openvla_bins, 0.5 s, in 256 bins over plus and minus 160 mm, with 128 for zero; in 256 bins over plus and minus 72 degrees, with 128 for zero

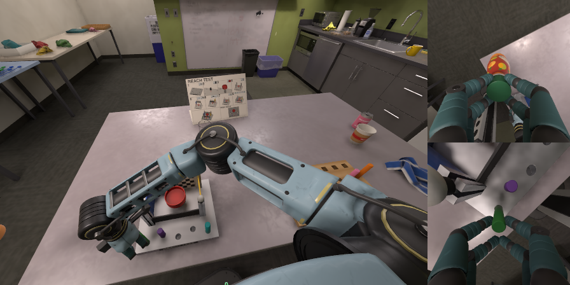R -253 319 490, 0 71 70, 77 45 -45, 14, tips 19 -15 130, 19 16 130, -19 7 128, -19 -5 127. L -611 120 273, 0 71 71, 28 -68 68, 16, tips 19 16 130, 19 -16 130, -19 -12 129, -19 12 130. Base. Camera 1426, 0 -71 -70

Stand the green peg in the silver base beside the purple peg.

128 135 135 128 128 128 0 128 128 128 128 128 128 128 128 128 128 128 128 128 128 128 128 128 128 1 128 128 128 128 128 128 128 128 128 128 128 128 128 128 128
